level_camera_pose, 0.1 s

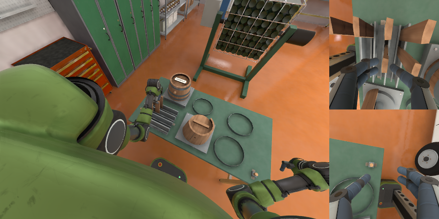R 694 739 -12, 11 94 -33, -26 -30 -92, 59, tips 0 -39 145, 12 37 146, -12 37 146. L -64 807 568, -8 98 -17, 46 19 87, 24, tips 0 21 145, 12 -20 147, -12 -19 147. Base. Camera 1003, 0 86 51, 100 0 0
R674685247511594467474470408059t500500500i500500500m500500500 L484702392492598483546519587024t500500500i500500500m500500500 B500500500

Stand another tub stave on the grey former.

L484704392491598484546518587024t500499500m500501500
